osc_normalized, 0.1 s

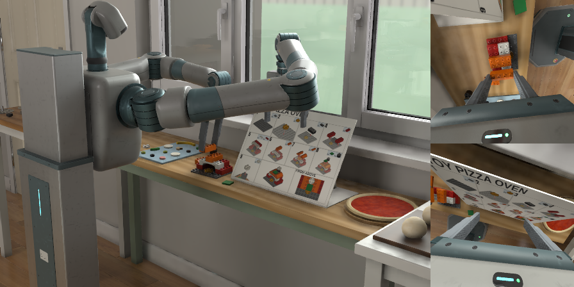R 543 -374 242, 0 0 -100, 13 -99 0, 128. L 513 -38 97, -1 21 -98, -100 -5 0, 63. Base. Camera -1018 -1534 692, 70 67 -26, 69 -72 0

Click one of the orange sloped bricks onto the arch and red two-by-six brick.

[0.000, 0.000, 0.000, 0.000, 0.000, 0.000, -1.00, 0.000, -0.001, -0.048, 0.000, 0.000, 0.000, 0.21, 0.000, 0.000, 0.000]
